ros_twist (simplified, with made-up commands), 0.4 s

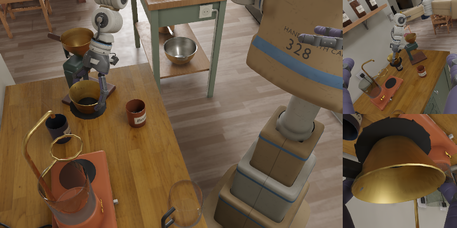R 486 -512 244, 56 2 -83, 0 100 3, 80, tips 0 -51 146, 0 46 147. L 279 -14 562, 8 -99 -15, -93 -2 -37, 126, tips 0 75 146, 0 -74 147. Camera 845 75 897, -53 -40 -75, -61 79 0

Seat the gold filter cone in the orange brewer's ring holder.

right_twist: {linear: {x: 0.212, y: 0.060, z: 0.026}, angular: {x: -0.04, y: 0.01, z: 0.04}}
right_gripper: {position: 0.066}
right_thumb: {thumb_x: 0.000, thumb_y: 0.000, thumb_z: 0.000}
right_index: {index_x: 0.000, index_y: 0.000, index_z: 0.000}
left_twist: {linear: {x: 0.000, y: 0.001, z: 0.000}, angular: {x: 0.00, y: 0.00, z: 0.00}}
left_gripper: {position: 0.126}
left_thumb: {thumb_x: 0.000, thumb_y: 0.000, thumb_z: 0.000}
left_index: {index_x: 0.000, index_y: 0.000, index_z: 0.000}
